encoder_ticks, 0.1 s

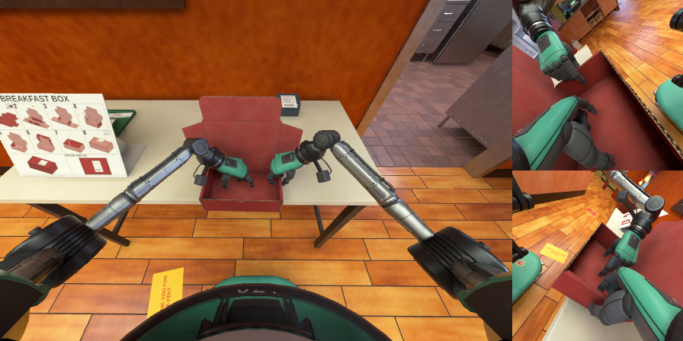R joints 31 31 -36 98 69 -78 -52, 440 -81 852, 2 -1 -100, 6 100 -1, 6, tips 15 35 124, 15 68 125, 6 46 61, -10 41 60, -22 40 54. L joints 36 31 -46 90 72 -69 -53, 451 66 816, 1 0 -100, -7 100 0, 55, tips 14 0 125, 16 -95 125, 6 -44 74, -10 -41 66, -21 -39 60. Torso joints 299. Base. Head 0 48. Camera 104 0 1348, 62 0 -79, 0 -100 0
2404,2401,1642,3161,2828,1163,1456,6,15,35,124,15,68,125,6,46,61,-10,41,60,-22,40,54,2462,2406,1528,3072,2868,1260,1450,55,14,0,125,16,-95,125,6,-44,74,-10,-41,66,-21,-39,60,299,0,0,2048,2049,2593

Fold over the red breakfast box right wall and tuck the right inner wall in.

2400,2398,1641,3139,2834,1168,1441,18,15,24,125,15,69,125,6,44,75,-10,41,65,-21,40,56,2445,2405,1535,3048,2890,1277,1417,51,20,-3,126,15,-93,126,6,-43,74,-10,-40,66,-21,-39,59,298,0,0,2048,2049,2593
